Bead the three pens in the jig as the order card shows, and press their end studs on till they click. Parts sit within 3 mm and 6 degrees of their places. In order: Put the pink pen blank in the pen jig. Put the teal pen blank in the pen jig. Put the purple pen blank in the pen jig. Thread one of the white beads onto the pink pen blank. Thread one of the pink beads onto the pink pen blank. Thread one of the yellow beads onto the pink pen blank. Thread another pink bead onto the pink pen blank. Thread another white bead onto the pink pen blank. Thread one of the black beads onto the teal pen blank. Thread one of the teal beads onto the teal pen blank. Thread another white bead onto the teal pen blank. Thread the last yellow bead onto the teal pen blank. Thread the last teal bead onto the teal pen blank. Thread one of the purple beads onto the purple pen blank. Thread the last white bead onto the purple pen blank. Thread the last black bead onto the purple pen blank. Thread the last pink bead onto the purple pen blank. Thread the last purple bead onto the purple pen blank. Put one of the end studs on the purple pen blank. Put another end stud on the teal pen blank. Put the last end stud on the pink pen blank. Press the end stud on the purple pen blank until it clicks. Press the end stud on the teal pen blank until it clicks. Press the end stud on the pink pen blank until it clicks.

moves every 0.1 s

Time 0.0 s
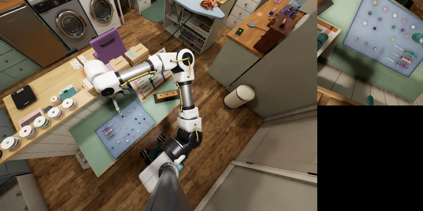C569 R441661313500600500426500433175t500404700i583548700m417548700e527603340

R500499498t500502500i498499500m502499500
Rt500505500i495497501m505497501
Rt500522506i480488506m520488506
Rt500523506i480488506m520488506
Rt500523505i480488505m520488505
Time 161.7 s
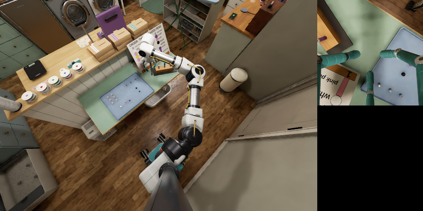C570 R482700403501600501427501431045t500471700i525514700m475515700e558646353

R464531460
R463531460e487511502
R463530460
R464530460
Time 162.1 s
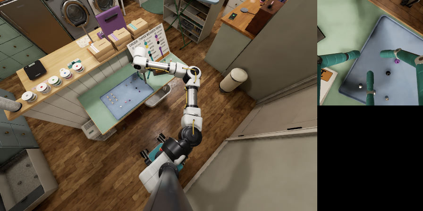C570 R467713387500600501427501431045t500471700i525514700m475515700e552650354

R466530461
R468528465
R475521471
R482514479
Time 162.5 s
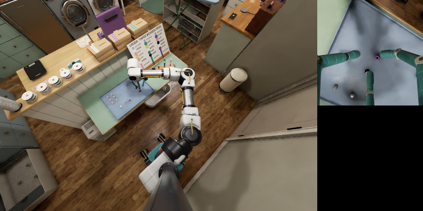C570 R456724374501600500427501431045t500471700i525514700m475515700e545655355

R490507488
hold
hold
hold
hold
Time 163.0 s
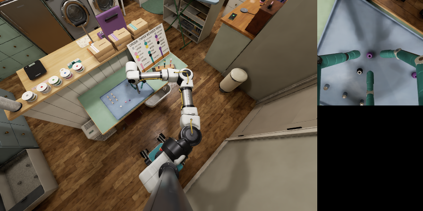C570 R453726371500600500427500431045t500471700i525514700m475515700e544656355

hold
hold
R501498500
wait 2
R500499499
hold
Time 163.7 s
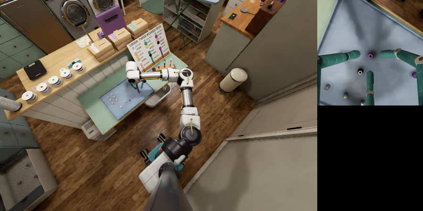C570 R453726372500600500427500431045t500471700i525514700m475515700e544656355

hold
R500506498t500506500i495497500m505497500e500500500
R500512498t500511500i490494500m510494500
R500517498t500504499i494497499m506497499
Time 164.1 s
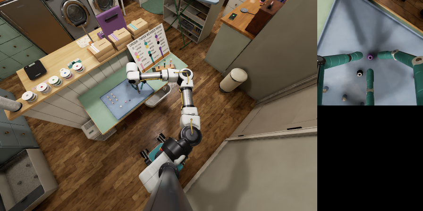C570 R453729372500600500427500431030t500479700i518511700m481511700e544656355

R500517499t500501500i499499500m501499500
R499514499t500503500i498499500m502499500
R499509499t500506499i494496499m506496499
R500504498t500501500i498499500m502499500
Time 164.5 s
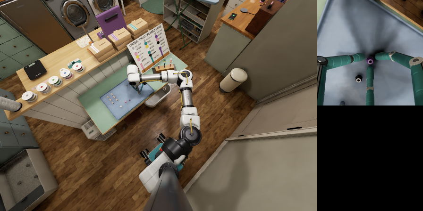C570 R453734372500600500427500431021t500482699i514508699m485508699e544659355

Rt500502499i498499499m502499499
Rt500500501i501501501m499501501
Rt500500501i500500501m501500500
Rt500503499i494497499m506497499
R500500499t500505498i493496498m507496498
